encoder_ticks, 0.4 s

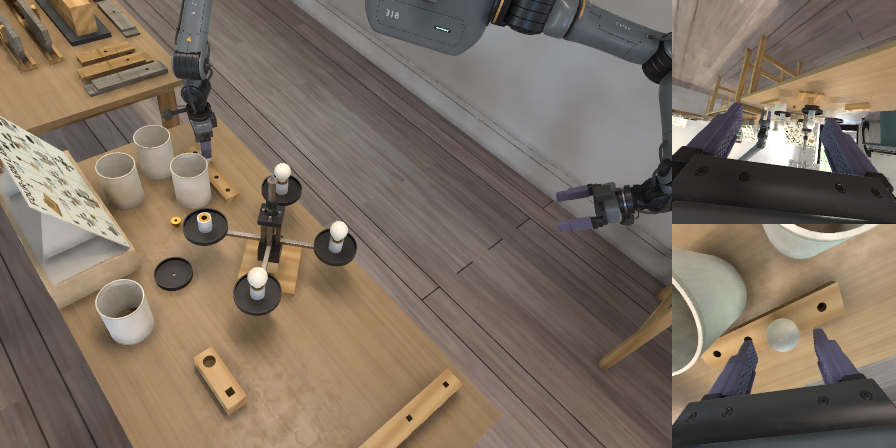R joints 75 75 -122 92 -43 -5 -30, 328 -522 102, -1 0 -100, -71 -71 0, 68. L joints 105 93 -128 83 -72 53 -6, 312 498 310, 7 -78 -62, 100 9 0, 94. Torso joints 521. Base. Camera 1275 128 1145, -62 -13 -77, -34 93 12
2897,2905,655,3093,1558,1990,1712,68,3245,3104,590,2997,1230,2655,1977,94,521,0,0,2048

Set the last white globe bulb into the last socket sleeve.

2826,2842,649,3020,1631,2007,1720,68,3245,3105,590,2998,1231,2654,1978,94,521,0,0,2048
